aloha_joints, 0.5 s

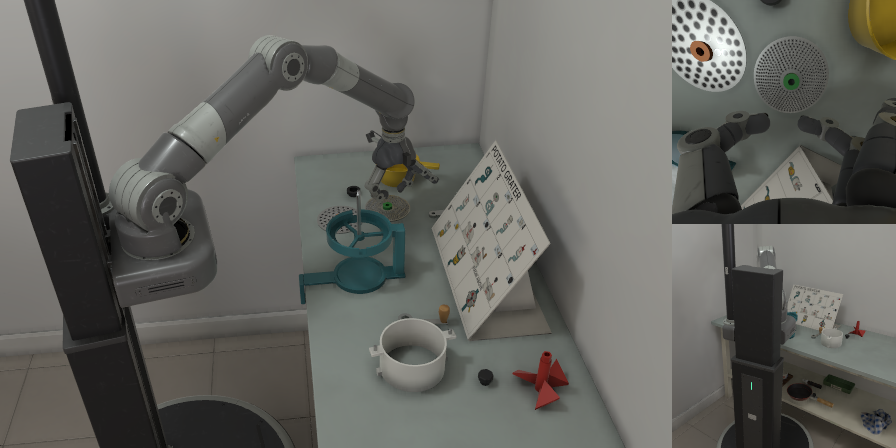R joints -31 61 -7 67 -8 61 -13, 679 313 74, 0 0 -100, 94 33 0, 34, tips 0 -30 158, 30 124 158, 0 28 160, -30 124 158. Torso joints 782. Base. Camera 109 -1257 1212, 20 78 -60, 96 -27 -3
[-0.538, 1.069, -0.126, 1.166, -0.148, 1.068, -0.230, 0.22, 0.000, -0.030, 0.158, 0.030, 0.124, 0.158, 0.000, 0.028, 0.160, -0.030, 0.124, 0.158, 0.782, 0.000, 0.000, 0.000]

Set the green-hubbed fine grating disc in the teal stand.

[-0.543, 1.082, -0.129, 1.165, -0.143, 1.048, -0.210, 0.22, 0.000, -0.029, 0.158, 0.030, 0.125, 0.157, 0.000, 0.028, 0.160, -0.030, 0.125, 0.157, 0.782, 0.000, 0.000, 0.000]
